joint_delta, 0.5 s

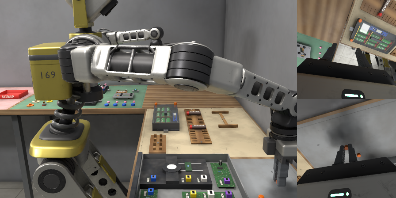R joints 94 38 -120 64 -74 67 -151, 551 -313 37, 0 0 -100, -13 -99 0, 13. L joints 88 97 -82 119 93 -96 23, 307 428 172, 0 0 -100, 1 -100 0, 60. Torso joints 375. Base. Camera 177 -937 449, 6 96 -27, 100 -7 -3

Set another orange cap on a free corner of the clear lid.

R586500507658483541650487 B500500500
